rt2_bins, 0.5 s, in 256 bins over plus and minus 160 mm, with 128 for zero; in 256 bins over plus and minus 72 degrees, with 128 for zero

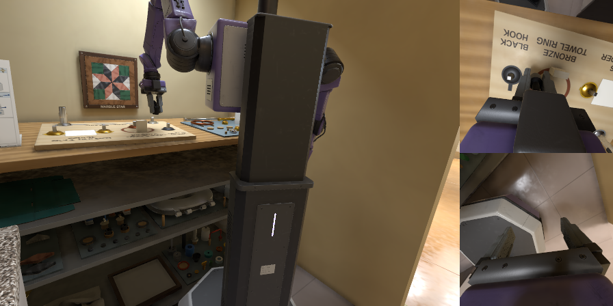R 200 -241 421, 0 0 -100, 0 -100 0, 94. L 361 337 964, -29 -12 -95, -38 93 0, 25. Base. Camera -716 296 1082, 93 -26 -27, -25 -97 7

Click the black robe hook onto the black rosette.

0 128 128 128 128 128 128 0 153 103 108 127 128 107 255 128 128 128
